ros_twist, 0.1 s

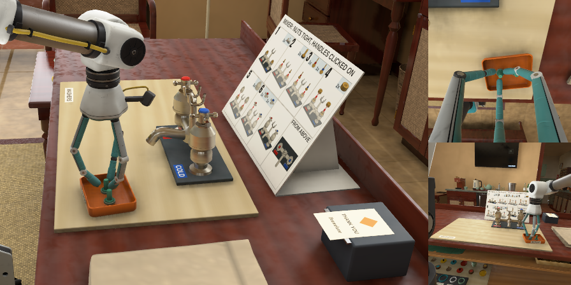R 444 -407 39, 0 0 -100, -58 -82 0, 21, tips 0 -17 199, 15 8 200, -15 8 200. Base. Camera 298 -1375 626, 31 83 -45, 94 -33 6

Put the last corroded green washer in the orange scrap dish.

twist: {linear: {x: 0.000, y: 0.000, z: 0.098}, angular: {x: 0.00, y: 0.00, z: 0.00}}
gripper: {position: 0.021}
thumb: {thumb_x: 0.000, thumb_y: 0.000, thumb_z: 0.000}
index: {index_x: 0.000, index_y: 0.000, index_z: 0.000}
middle: {middle_x: 0.000, middle_y: 0.000, middle_z: 0.000}
cmd_vel: {linear: {x: 0.000, y: 0.000}, angular: {z: 0.00}}
